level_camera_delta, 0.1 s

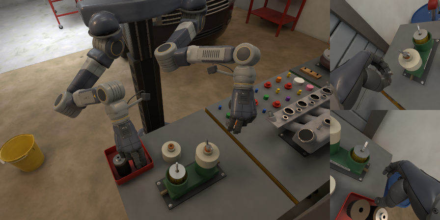R -131 594 367, 1 100 0, 39 -1 -92, 66, tips 15 6 124, 24 87 125, 6 87 125, -10 40 66, -21 39 59. L 202 533 428, 0 100 0, 16 0 99, 11, tips 15 -32 124, 24 -58 125, 6 -59 125, -10 -43 56, -22 -41 51. Base. Camera 1622, -4 72 70, 100 6 0

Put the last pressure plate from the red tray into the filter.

R456517514501504501501t500500500i500500500m500500500r500500500l500500500 L500500500500500500489t500491498i499504499m500507497r500500500l500500500 B500500500
